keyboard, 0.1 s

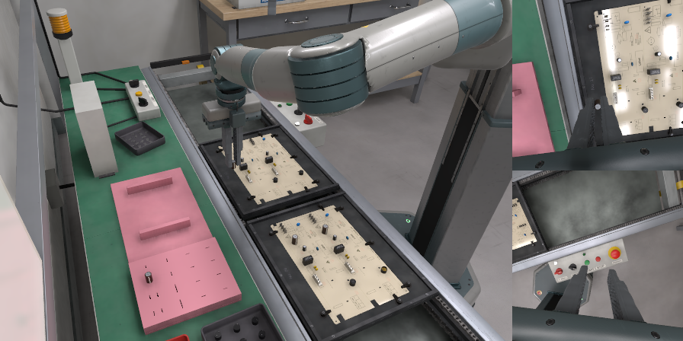R 53 376 1291, 0 100 0, 4 0 100, 36. L -52 608 817, 0 100 0, 91 0 42, 11. Base. Camera 662, 1 62 79, 100 -1 0

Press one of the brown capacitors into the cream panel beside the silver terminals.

L> d10 f2 w20 x3
